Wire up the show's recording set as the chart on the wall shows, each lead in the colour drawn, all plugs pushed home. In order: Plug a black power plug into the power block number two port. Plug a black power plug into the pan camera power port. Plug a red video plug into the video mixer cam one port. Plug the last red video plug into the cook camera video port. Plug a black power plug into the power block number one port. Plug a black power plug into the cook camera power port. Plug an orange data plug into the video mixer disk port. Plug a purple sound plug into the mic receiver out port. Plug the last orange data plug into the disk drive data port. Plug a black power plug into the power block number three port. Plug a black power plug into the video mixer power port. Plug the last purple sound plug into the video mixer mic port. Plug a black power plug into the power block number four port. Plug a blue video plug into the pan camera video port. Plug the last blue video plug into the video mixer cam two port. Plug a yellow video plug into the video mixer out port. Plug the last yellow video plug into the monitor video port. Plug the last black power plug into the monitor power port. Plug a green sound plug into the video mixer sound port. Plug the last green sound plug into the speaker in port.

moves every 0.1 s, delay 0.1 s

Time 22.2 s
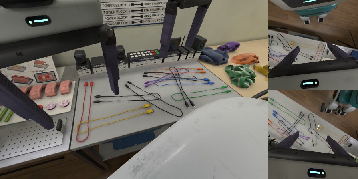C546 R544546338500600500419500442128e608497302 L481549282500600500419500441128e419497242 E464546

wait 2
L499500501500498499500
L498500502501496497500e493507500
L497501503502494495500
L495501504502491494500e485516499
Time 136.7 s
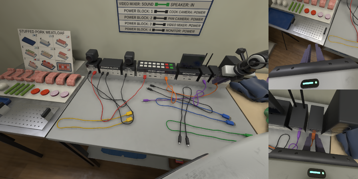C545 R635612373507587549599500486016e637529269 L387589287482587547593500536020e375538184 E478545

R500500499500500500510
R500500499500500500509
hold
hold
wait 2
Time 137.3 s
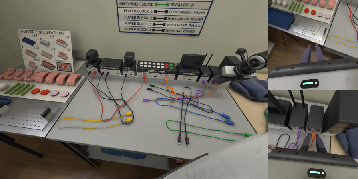C545 R635612373507586550599500486025e637529269 L387589287482587547593500536020e375538184 E478545

R499497498
R499491493
R497483488
R493477483500498500500
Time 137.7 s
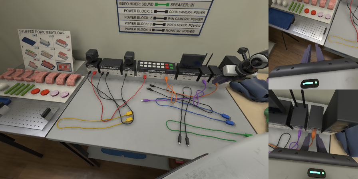C545 R635610371507586550599500486025e637527268 L387589287482587547593500536020e375538184 E478545

R481478485501493500497
R463485493503487500500
R448493500504481500500
R439497503505477501500
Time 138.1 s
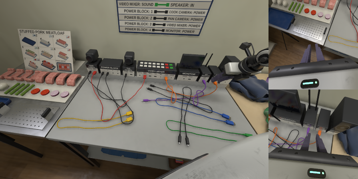C545 R623602367500585553600500500022e637520262 L387589287482587547593500536020e375538184 E478545

R435499504505475502500
R434499504505475502500
R434499504505475502500
R433498504505475503500
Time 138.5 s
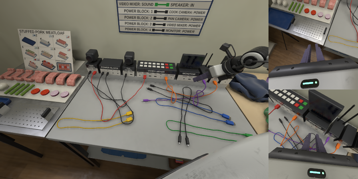C545 R594601369479581555593500536022e637524264 L387589287482587547593500536020e375538184 E478545

R433498503505475504500
R434498502505475504500
R435499501504475504500
R435499501504476504500
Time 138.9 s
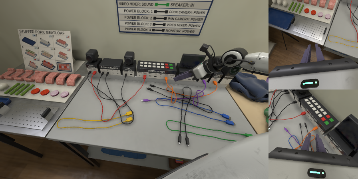C545 R565600370455575548573500568022e636534273 L387589287482587547593500536020e375538184 E478545

R441504502503480504500
R450512503502486503500e481528527
R462516504501492502500
R475516504
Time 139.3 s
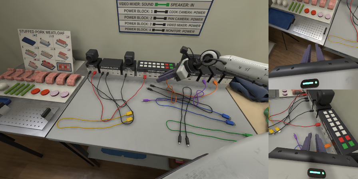C545 R541604371440571537552500585022e629549286 L387589287482587547593500536020e375538184 E478545

R487512502
R496505501
R500501500
hold
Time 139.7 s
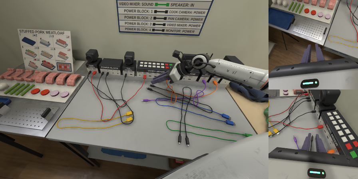C545 R536608372439571536551500586022e625554290 L387589287482587547593500536020e375538184 E478545

hold
R500500500
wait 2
R493502504
R488506507500501500500
R491515506
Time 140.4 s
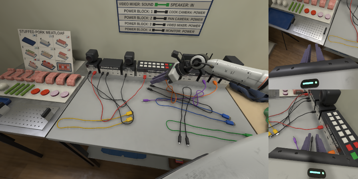C545 R534608374439571536551500586022e624554291 L387589287482587547593500536020e375538184 E478545

R497524502
R500528500
R500527500
R501524500
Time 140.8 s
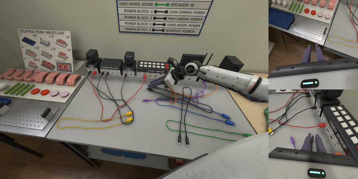C545 R532618374440571537552500585022e621559293 L387589287482587547593500536020e375538184 E478545

R500519500
R500511500
hold
hold
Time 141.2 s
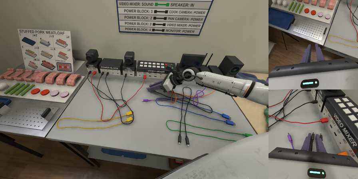C545 R532625374439571537552500585022e620562293 L387589287482587547593500536020e375538184 E478545

R500499500500500500478
hold
hold
hold
hold
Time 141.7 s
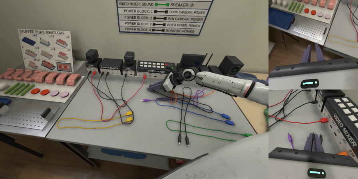C545 R532625374439571537552500585011e620562293 L387589287482587547593500536020e375538184 E478545

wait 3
R502493499
R504484498
R505474495
R502469490500502500500
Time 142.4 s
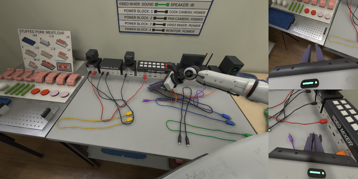C545 R533622374440571537552500585011e621560292 L387589287482587547593500536020e375538184 E478545

R493472480500507500500
R483480470499512499500
R476486463500515500500e503502495
R473489461500516500500
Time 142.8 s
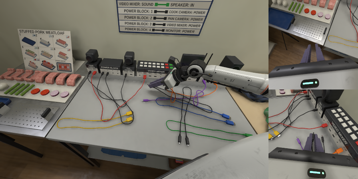C545 R530610366444571543560500580011e626554289 L387589287482587547593500536020e375538184 E478545

R468491468500517501500
R462491478500519501500
R456492492500520501500e442543535
R451493505500520500500e424538539
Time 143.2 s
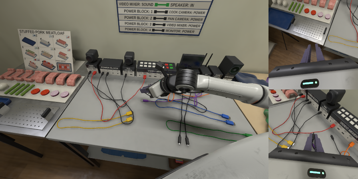C545 R516606352457571556579500562011e618565294 L387589287482587547593500536020e375538184 E478545

R449494515500520500500e415529535
R450495519500520500500e416514529
R455497526500520500500e426490527
R460498535500520500500e435470526
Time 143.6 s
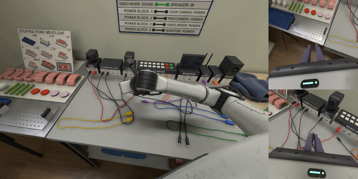C545 R495603357475571566594500535011e584577309 L387589287482587547593500536020e375538184 E478545

R463499542500519500500e439460521
R465500543500519500500e439457513
R469501540500517501500e442462504
R474503535500514501500e447470496
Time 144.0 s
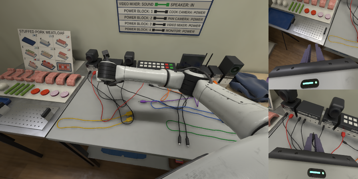C545 R478603374497571571600499505011e554561319 L387589287482587547593500536020e375538184 E478545

R480507531500511501500e453481490
R488513527500508501500e465491488
R495518522500504501500e477496491
R499517516e489500495
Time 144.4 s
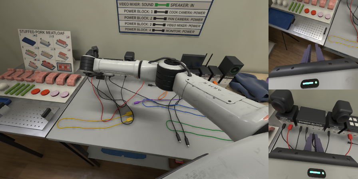C545 R469606387510571570599499487011e533553315 L387589287482587547593500536020e375538184 E478545

R501512510
R502507505
hold
hold
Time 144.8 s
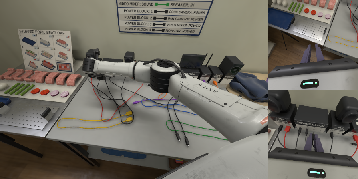C545 R469610392510571570599500486011e530553314 L387589287482587547593500536020e375538184 E478545

hold
R500500500
hold
hold
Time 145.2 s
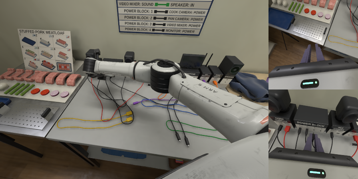C545 R469611392510571570599500486011e530553314 L387589287482587547593500536020e375538184 E478545

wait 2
R501502506
R502503511
R502502511
R501500509
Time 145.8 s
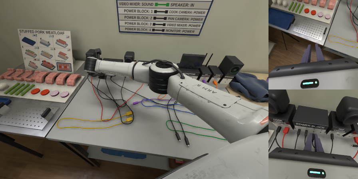C545 R469611395510571570599500486011e529553313 L387589287482587547593500536020e375538184 E478545

R501500508
R501501510
R502500512
R502501513
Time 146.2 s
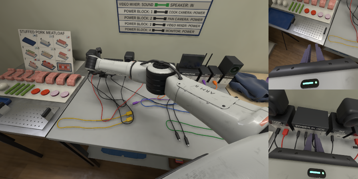C545 R470611398510571569599500485011e526553312 L387589287482586547593500536020e375538185 E478545

R502501512
hold
R501501503
R500501499
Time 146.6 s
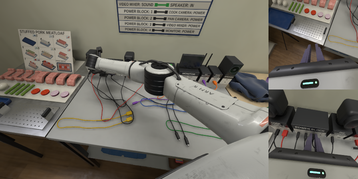C545 R470611399510571569599500485011e525552311 L387589287482586547593500536020e375538185 E478545

R500500498
hold
hold
R500500498500501500510
R500500498500500500509
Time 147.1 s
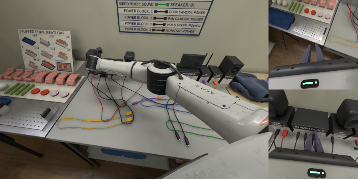C545 R470611398510570570599500486011e527553312 L387589287482587547593500536020e375538184 E478545

R500500498499500500500
hold
R499499499
R499495496
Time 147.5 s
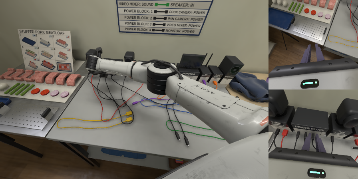C545 R470611398510571570599500486020e527553312 L387589287482587547593500536020e375538184 E478545

R499489492
R500481486500499500500
R504477483499497499506
R516482486497489499500
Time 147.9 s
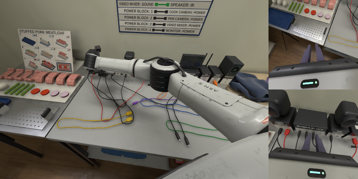C545 R470607394509571570599500486020e531551314 L387589287482587547593500536020e375538184 E478545

R530490490494481498500
R545496494492474496500
R552499495491469495500
R555501494491468494500
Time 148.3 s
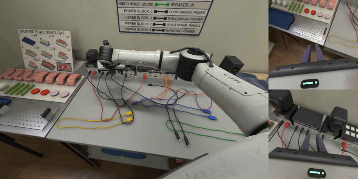C545 R481601389494575565599497513026e557547322 L387589287482587547593500536020e375538184 E478545

R555501494492467493500
R556501494493467492500
R557500495494467492500
R558500495495467491500
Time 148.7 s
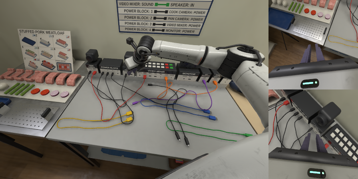C545 R505601386474584548581491558026e589545318 L387589287482587547593500536020e375538184 E478545

R558501495496468491500
R552506496498473492500
R545512498499479493500
R532515500499488496500
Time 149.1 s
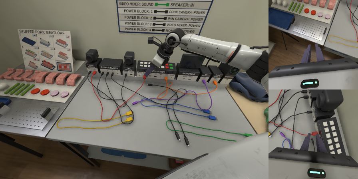C545 R530602384467590530545487588026e605543311 L387589287482587547593500536020e375538184 E478545

R518515501499495498500
R507510501
R502503500
R500500500
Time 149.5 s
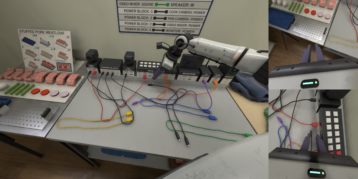C545 R539608384468591525534487593026e608545308 L387589287482587547593500536020e375538184 E478545

hold
hold
R491501502501502500500
R484505503501504500500
R487515502500503500500
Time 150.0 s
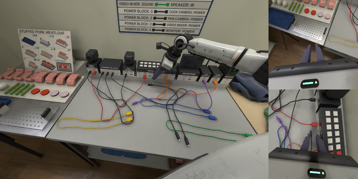C545 R538608384468591526535486593026e607545309 L387589287482587547593500536020e375538184 E478545

R496524501
R500528500
R501528499e499505500
R500524499e498505500
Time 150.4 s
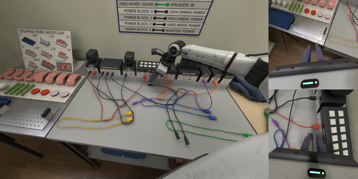C545 R534617385469591527537486592026e605548310 L387589287482587547593500536020e375538184 E478545

R500517501
R500511500
hold
hold
